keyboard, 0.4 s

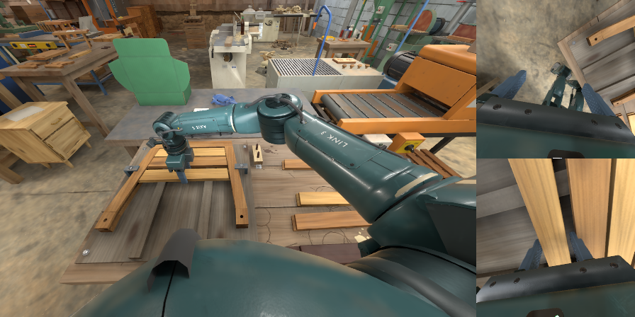R -193 462 367, 0 100 -2, -3 2 100, 54. L -405 231 18, 0 100 1, 68 0 73, 110. Base. Head -17 46. Camera 500, 0 72 69, 100 0 0

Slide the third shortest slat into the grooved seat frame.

R> w7
